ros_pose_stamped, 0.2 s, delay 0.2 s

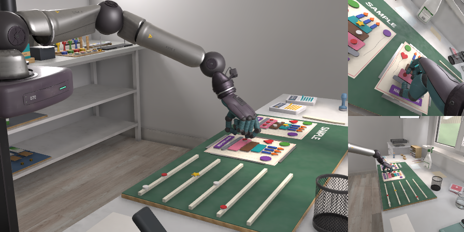R 573 381 776, -11 2 -99, 98 -17 -12, 14, tips 17 26 107, 18 67 108, 7 43 69, -10 41 62, -22 41 56. Camera 871 -883 1216, -36 89 -28, 93 37 -1
pose: {position: {x: 0.5730, y: 0.3809, z: 0.7760}, orientation: {x: -0.763, y: -0.644, z: 0.037, w: 0.045}}
gripper: {position: 0.0137}
thumb: {thumb_x: 0.0172, thumb_y: 0.0263, thumb_z: 0.1066}
index: {index_x: 0.0179, index_y: 0.0666, index_z: 0.1080}
middle: {middle_x: 0.0065, middle_y: 0.0434, middle_z: 0.0694}
ring: {ring_x: -0.0095, ring_y: 0.0409, ring_z: 0.0617}
little: {little_x: -0.0216, little_y: 0.0407, little_z: 0.0555}

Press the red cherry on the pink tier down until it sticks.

pose: {position: {x: 0.5634, y: 0.3821, z: 0.7605}, orientation: {x: -0.763, y: -0.642, z: 0.050, w: 0.058}}
gripper: {position: 0.0158}
thumb: {thumb_x: 0.0173, thumb_y: 0.0256, thumb_z: 0.1066}
index: {index_x: 0.0177, index_y: 0.0685, index_z: 0.1080}
middle: {middle_x: 0.0065, middle_y: 0.0437, middle_z: 0.0737}
ring: {ring_x: -0.0095, ring_y: 0.0397, ring_z: 0.0652}
little: {little_x: -0.0216, little_y: 0.0407, little_z: 0.0580}
